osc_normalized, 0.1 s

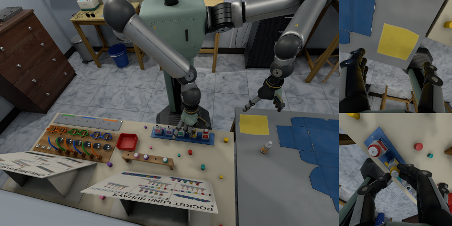R 488 54 858, 0 0 -100, 70 -71 0, 16, tips 0 -18 145, 23 12 147, 0 15 147, -23 102 129. L 418 393 890, -1 0 -100, 4 -100 0, 126, tips 0 76 145, 23 -74 147, 0 -74 147, -23 -74 147. Base. Camera 916 24 1557, -60 -9 -79, 1 99 -12

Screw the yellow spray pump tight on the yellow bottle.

[-0.008, 0.008, 0.000, 0.000, 0.000, -0.327, 1.00, 0.000, 0.021, -0.006, 0.000, 0.011, -0.002, 0.000, -0.016, -0.004, 0.000, 0.000, 0.000, 0.000, 0.000, 0.000, 0.000, 0.000, 0.000, -1.00, 0.000, 0.000, 0.000, 0.000, 0.000, 0.000, 0.000, 0.000, 0.000, 0.000, 0.000, 0.000, 0.000, 0.000, 0.000]
